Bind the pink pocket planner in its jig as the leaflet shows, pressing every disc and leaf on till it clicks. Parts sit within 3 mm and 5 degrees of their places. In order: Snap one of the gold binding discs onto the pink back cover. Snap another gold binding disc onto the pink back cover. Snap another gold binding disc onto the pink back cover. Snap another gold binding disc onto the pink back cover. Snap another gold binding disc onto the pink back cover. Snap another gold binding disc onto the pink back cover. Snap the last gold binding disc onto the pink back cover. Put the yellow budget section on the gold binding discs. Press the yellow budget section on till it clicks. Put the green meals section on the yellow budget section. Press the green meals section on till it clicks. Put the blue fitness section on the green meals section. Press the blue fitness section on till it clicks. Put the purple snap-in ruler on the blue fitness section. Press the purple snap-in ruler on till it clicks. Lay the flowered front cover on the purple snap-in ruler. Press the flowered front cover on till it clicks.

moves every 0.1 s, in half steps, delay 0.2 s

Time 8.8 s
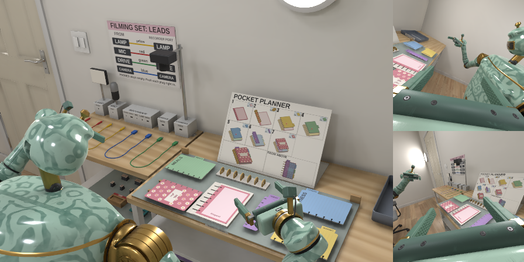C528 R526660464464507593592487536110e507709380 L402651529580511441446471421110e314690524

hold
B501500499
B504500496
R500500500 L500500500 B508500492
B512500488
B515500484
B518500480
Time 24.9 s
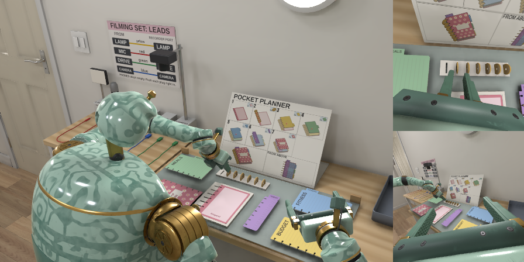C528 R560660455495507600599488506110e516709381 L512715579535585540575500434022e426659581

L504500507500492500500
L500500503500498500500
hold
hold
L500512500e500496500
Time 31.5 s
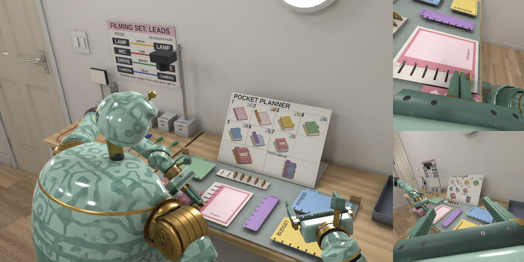C528 R560660455495507600599488506110e516709381 L486723537563567461447500415002e392660588

hold
hold
L497504500
L497508500500500500514
hold
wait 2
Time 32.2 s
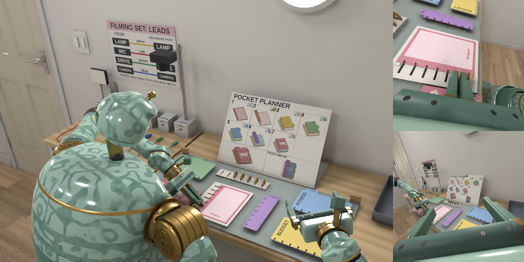C528 R560660455495507600599488506110e516709381 L486724537563567461447501415017e392660588

L500494500
L500468500e496478501
L501444501500498500500e493464501
L511448512501488501500e496472501
L521468524503476503506e503490500
L531486532501466504500e511504501
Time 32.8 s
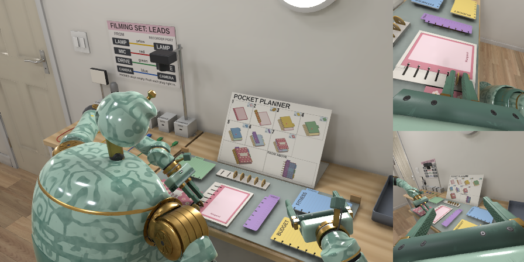C528 R560660455495507600599488506110e516709381 L487716537563567462448500415016e391655588

L532496533501464504500
L532500536501464504500
L532502539501462504500
L530502537503462503500
L529502536501462504500
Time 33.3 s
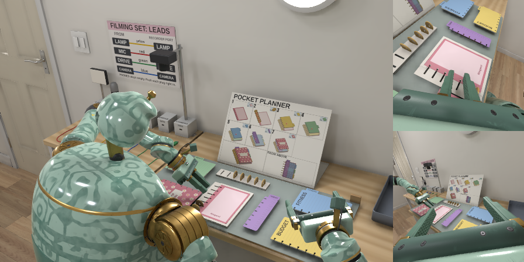C528 R560660455495507600599488506110e516709381 L494713545569570481474500404022e394657588

L531502534501462504500
L531502534501464504500
L529502536500464506500e543496494
L528502534500462506500e544494493
L526502533501462504500e546494491
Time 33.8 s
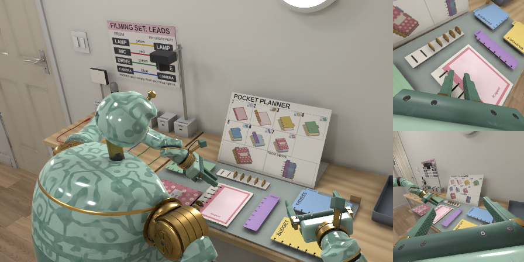C528 R560660455495507600599488506110e516709381 L502714555568573505508500400022e403660587

L526502533501464504500
L526500536500464506500
L526500536498464504500
L526502533498464504500
L525502531498462504500
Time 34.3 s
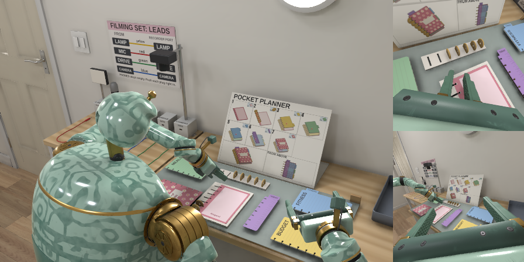C528 R560660455495507600599488506110e516709381 L510715565559576527542500409022e416659585

L525502531498464504500e548488479
L524502533498464504500e553476475
L524500533497462503500e551474473
L524500530497464503500e549476470
L518500524499474501500e535484477
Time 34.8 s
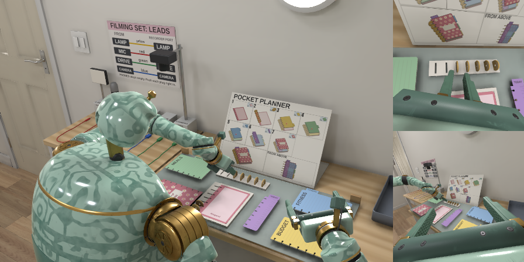C528 R560660455495507600599488506110e516709381 L517715574544579543571499429022e429656579

L510498515499484501500
L502500506499492501500
L501498501
hold
hold
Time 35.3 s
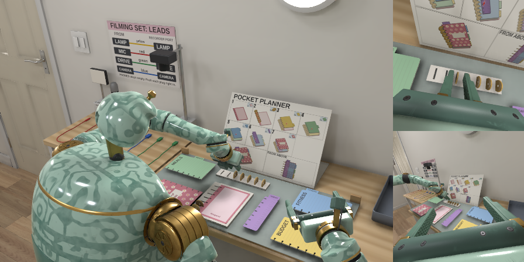C528 R560660455495507600599488506110e516709381 L521716580532581549584499446022e437653574

L499512499501500499500
L499526499
L501530499
L500526500e509506495
L499516499e504496496
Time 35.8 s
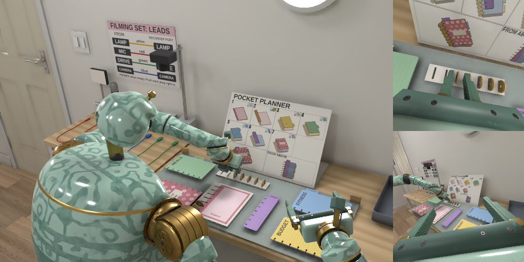C528 R560660455495507600599488506110e516709381 L521719580533580550585499447022e438655574

L499506499e503494497
Le501496499
hold
hold
L499498499500500500478
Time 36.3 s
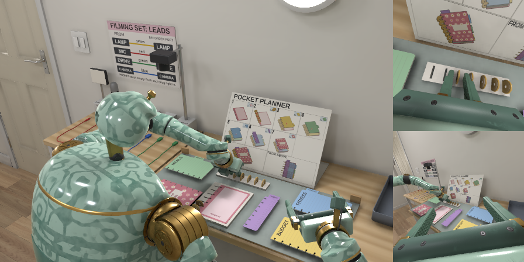C528 R560660455495507600599488506110e516709381 L522722580533580550584499447022e439655573

hold
hold
L500500500
hold
hold
L500468500
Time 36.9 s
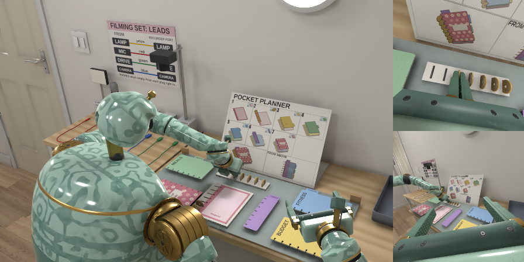C528 R560660455495507600599488506110e516709381 L522722580533580550584499447002e439655573

L497442500501502499500
L489446491501512499500
L483468481501524499500
L479488476503532497500
L477498475503536497500
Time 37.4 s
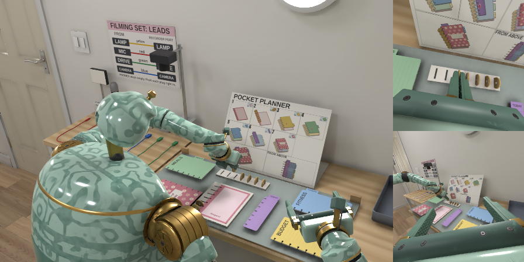C528 R560660455495506600599488506110e516709381 L520713578537579549581499441002e436650574

L476504473503536497500
L475504472503536497500
L475506472502536496500
L475504472502536496500
L473504470502538496500e452502518
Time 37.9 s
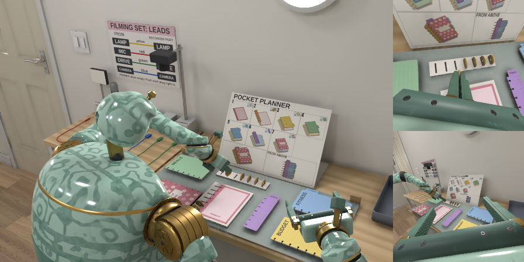C528 R560660455495507600599488506110e516709381 L514713571553577536557500418002e425649581

L473504470502538496500
L473504470500536494500
L473504470499536496500
L472504469500536497500
L472506469500536497500
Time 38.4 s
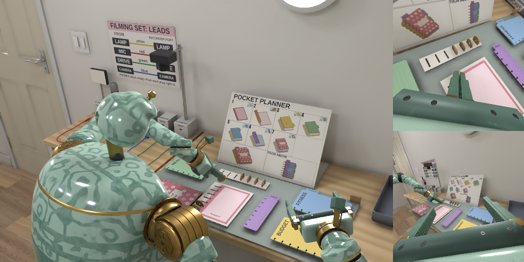C528 R560660455495507600599488506110e516709381 L507715563565574517525500403002e412651585

L472506469500538494500e463498506
L471504470499538493500
L471504470499536496500
L471504470499536496500
L469504468499536496500
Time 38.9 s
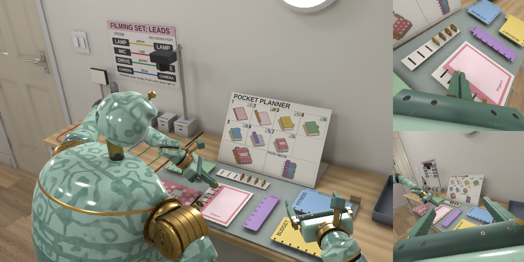C528 R560660455495507600599488506110e516709381 L499716554570571493490500400002e401652588

L468504467497538497500
L467506465497538497500
L471506470497534497500e520438490
L480504480499526499500e513470494
L487500488499518499500e487512503
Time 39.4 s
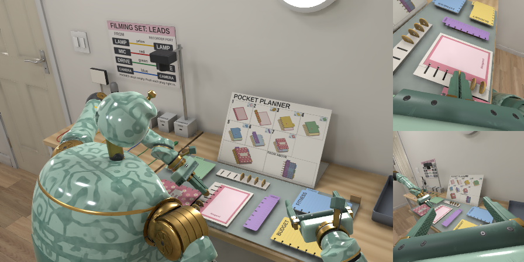C528 R560660455495507600599488506110e516709381 L491718545566568469457500410002e398645587

L489500491499510499500e481524506
Le491514502
hold
hold
L500506497
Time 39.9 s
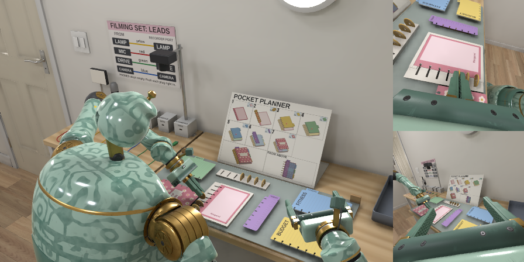C528 R560660455495507600599487506110e516709381 L488718543563567461447500415002e397644587

L500512497e500512503
L500512497e497522503
L501510499e497518503
L504506499e501514501
L506506498e506514500
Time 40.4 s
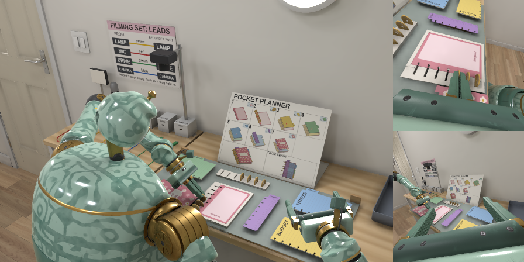C528 R560660455495507600599488506110e516709381 L489720543563567461447500415002e397646588

L506504498e503516500
L502506496e499516501
L500510497e499516501
L500514500e499518501
L500510500
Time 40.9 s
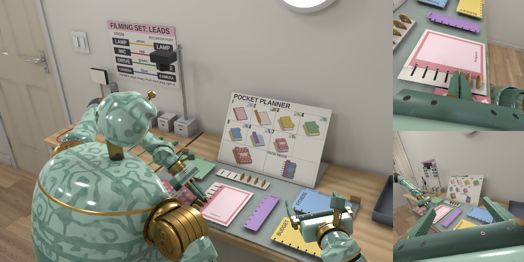C528 R560660455495507600599488506110e516709381 L490722542563567461447501415002e397650588

hold
hold
L500502500
L500496500e497504500
L500494500
hold
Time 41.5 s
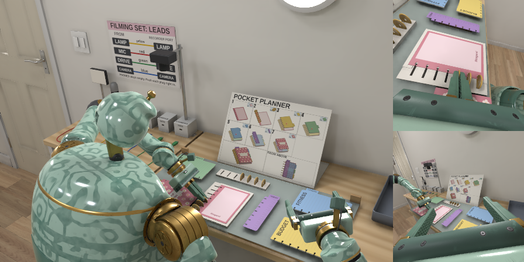C528 R560660455495507600599488506110e516709381 L490723542564566461447501415002e397652588

hold
hold
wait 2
L501496499
hold
hold
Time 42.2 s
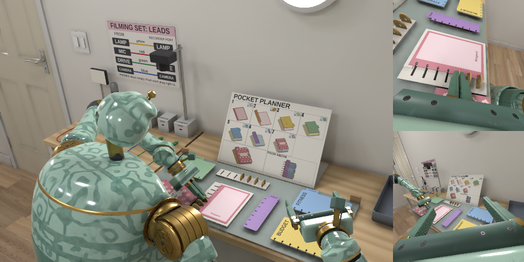C528 R560660455495507600599488506110e516709381 L490722542563567461447500415002e396653588

hold
L499504499
L499508499500500497514
hold
hold
hold
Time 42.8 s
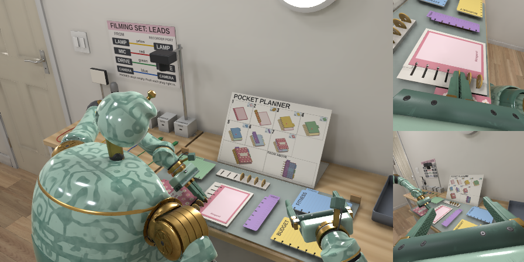C528 R560660455495507600599488506110e516709381 L490723542563567461447501415014e396653588

L499496501
L500470500
L501444501
L511448509500488503500
L524466518501476504506
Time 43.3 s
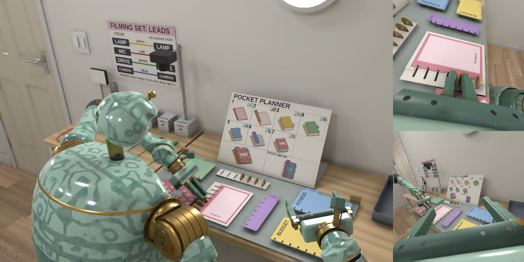C528 R560660455495507600599488506110e516709381 L490719542564567461447501415016e395652588

L531486523501468504500
L534498526503464503500
L534500529503462503500
L535500530501462504500
L534502529501462504500e533514498
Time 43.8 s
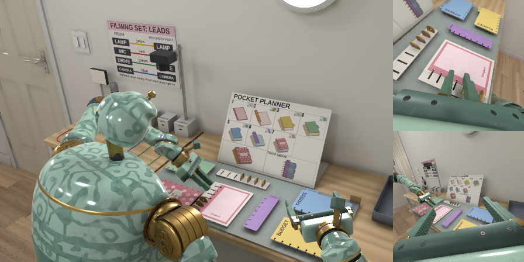C528 R560660455495507600599488506110e516709381 L497713548569569479470500405022e397650588

L532502527501462504500
L532502527501464504500
L532502527501464504500
L530504527501462504500
L530502527500462506500
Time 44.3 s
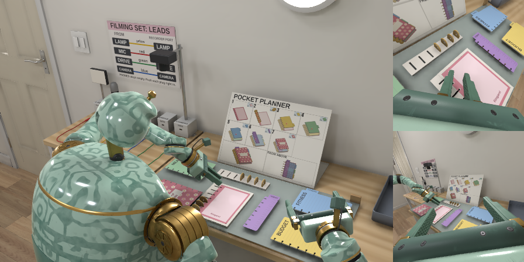C528 R560660455495507600599488506110e516709381 L507713557569573505508500400022e409654587

L530502527500464506500e549494486
L528502526500464503500e549492483
L528502526500464503500
L528502526498464504500
L528502526498464504500
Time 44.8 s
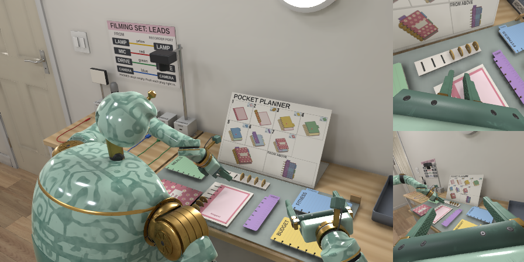C528 R560660455495507600599488506110e516709381 L515714564560575527542499409022e422654582

L528502526498464504500
L528500526498462504500
L527500524498462504500
L527502524497464503500
L524502521497466503500
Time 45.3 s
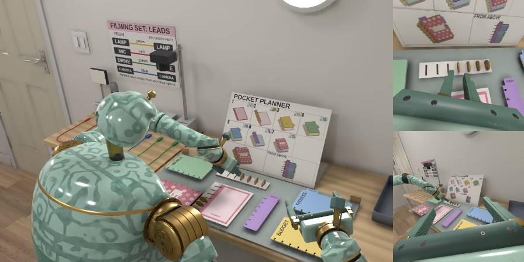C528 R560660455495507600599488506110e516709381 L523715571546578542568499427022e432654577

L520500517499472501500
L512500511499482501500
L504500504499492501500
hold
hold
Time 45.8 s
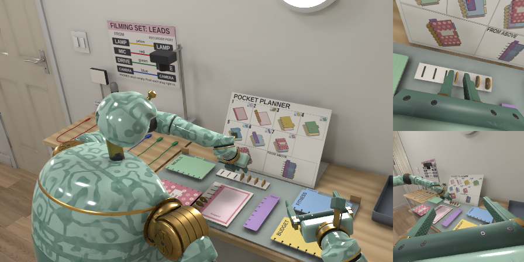C528 R560660455495507600599488506110e516709381 L528715576533580550584499446022e443655569

L500512500501500499500e504494496
L500526500e507496493
L499530499e506506495
L499526499
L497516500
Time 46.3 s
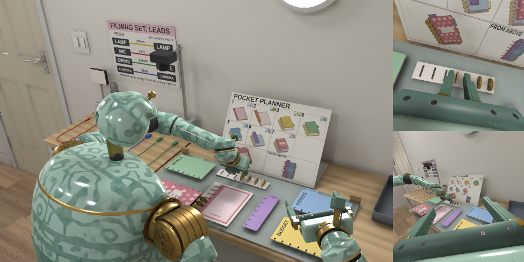C528 R560660455495507600599488506110e516709381 L528719576533580550585499447022e444654569

L497508500
hold
hold
L500498500500500500478
hold
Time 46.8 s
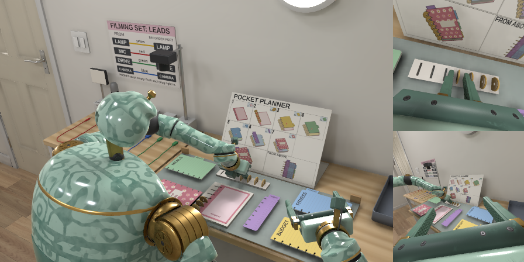C528 R560660455495507600599488506110e516709381 L528722576533580550585499447022e444656568

hold
hold
hold
hold
L499468501
L497440500500502500500
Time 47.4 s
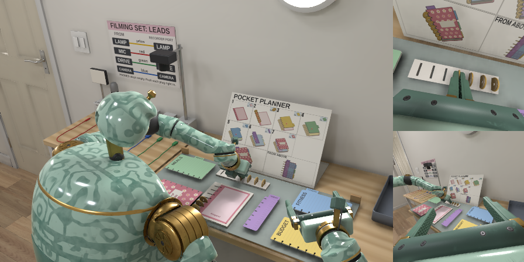C528 R560660455495507600599488506110e516709381 L528722576533580550585499447002e444656568

L489446491501512499500
L481470485503524497500
L478486485503532497500
L474498483503536497500
L474502480503538497500
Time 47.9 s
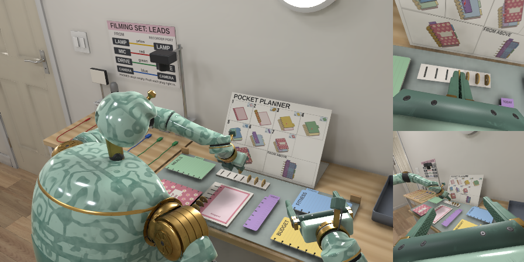C528 R560660455495506600599488506110e516709381 L526712574538579548579499439002e440650572

L473504479503536497500
L473506479502536496500
L473506479502536496500
L470504478502538496500
L470504478502538496500
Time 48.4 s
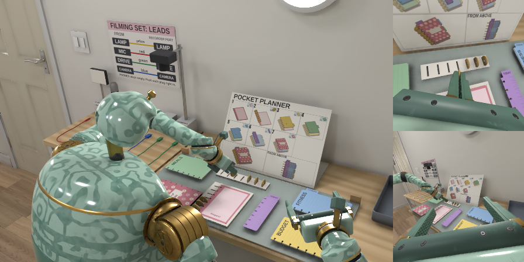C528 R560660455495507600599488506110e516709381 L519713569555576535554500416002e427650580

L472504477500536497500e454502517
L472504477500536497500e457500514
L470504478500536494500e451502514
L470504478500536494500
L469504477499538496500
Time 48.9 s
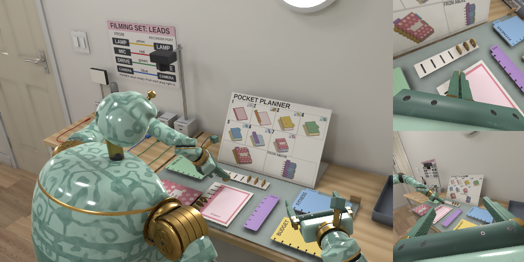C528 R560660455495507600599488506110e516709381 L511714562566574515522500402002e414652585

L470504476499538496500
L469504477499536496500
L466506477499536496500
L467504475499538496500e482466500
L466504474499538496500e490460498
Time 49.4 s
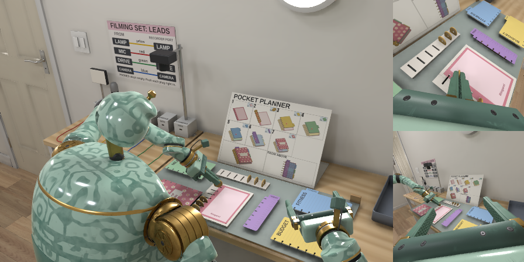C528 R560660455495507600599488506110e516709381 L503716556570571491487500401002e403652587

L469504477497536497500e495468497
L471504480497532497500e487492501
L477502483499526496500e481516503
L480502486499520499500e477532504
L489500491499512499500
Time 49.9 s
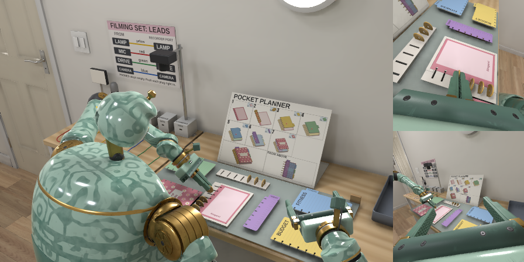C528 R560660455495507600599488506110e516709381 L495717550566567467455501411002e399645587

hold
hold
hold
L499506499
L499512499501500501500
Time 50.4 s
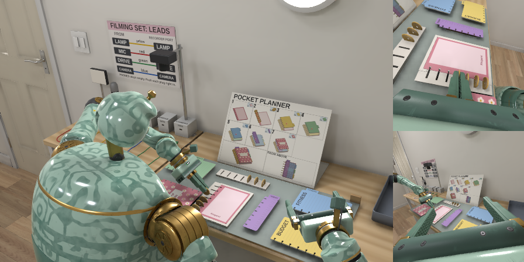C528 R560660455495507600599488506110e516709381 L492718548564566461447501415002e395650588

L499512499
L500510497
L503508497
L506504498
L506504498
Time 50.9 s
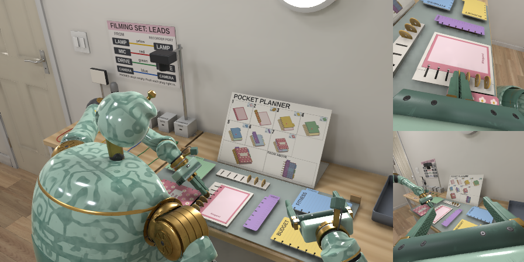C528 R560660455495507600599488506110e516709381 L492721548563567461447501415002e397651588

L503506497
L501510499
L500514500
L499510499
hold
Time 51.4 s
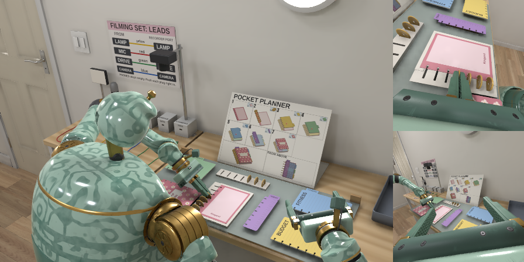C528 R560660455495507600599488506110e516709381 L494723547563567461447501415002e398652588

hold
hold
L499500499
L500494500
L500492500
hold
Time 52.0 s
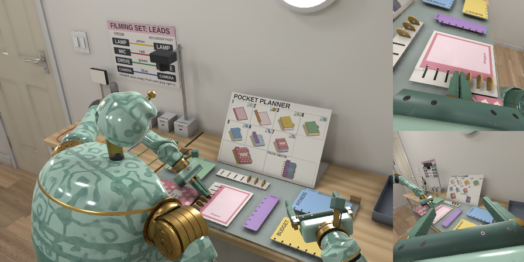C528 R560660455495507600599488506110e516709381 L493723547563567461447501415002e398652588

hold
hold
L499504499
L499508499499500499514
hold
hold
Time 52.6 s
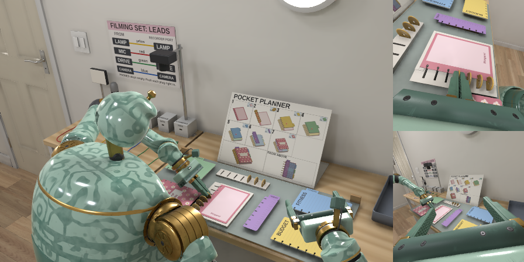C528 R560660455495507600599488506110e516709381 L493723547563567461447501415002e398652588

hold
L499494501
L499468501
L501444501501498501500
L514448506501488501500e504456496
L525468513501476501506e519462494
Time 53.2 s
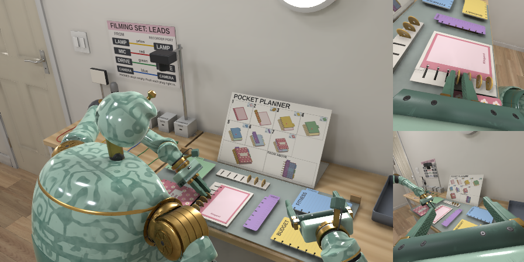C528 R560660455495507600599488506110e516709381 L493720548563567461447501415016e397651588

L532488515500470503500e521488497
L536496516500466503500e517520501
L537500521500462503500e520536501
L536500522501462501500
L536502522501462501500
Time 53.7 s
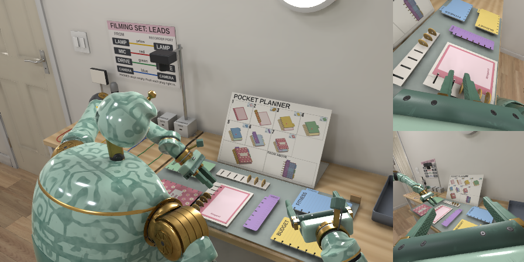C528 R560660455495507600599488506110e516709381 L500713551569568475466500406022e401646587

L536502522501460501500
L534502520500462503500
L533502519500462503500
L533502519500462503500e550500487
L533502522501462501500e555490483
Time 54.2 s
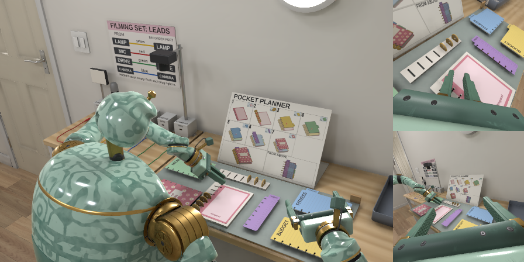C528 R560660455495507600599488506110e516709381 L510713557572570501501500400022e409654587

L531502520500462503500e555492481
L532502517500462503500
L532502517500462503500
L530502519500464503500
L530502519500464503500
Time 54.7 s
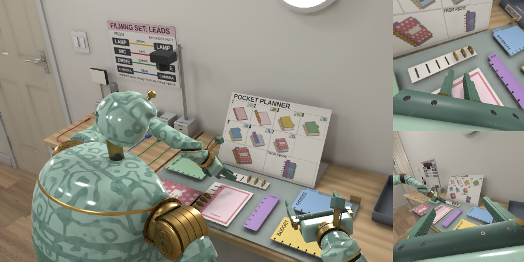C528 R560660455495507600599488506110e516709381 L519714562566571525536499407022e423654582

L529502517500464503500
L529502517500462503500e556490464
L529502517499462501500e561478457
L529502517499464501500e555476454
L527500516499466501500
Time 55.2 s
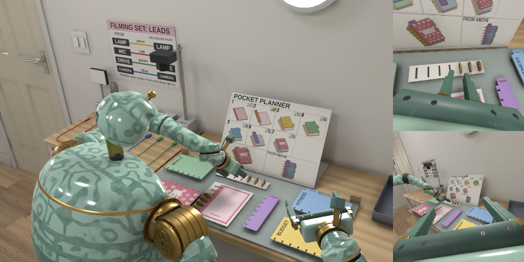C528 R560660455495507600599488506110e516709381 L527715568552573544566499425022e438653574

L521500511500472500500
L511502506500482500500
L505500503500492500500
hold
hold
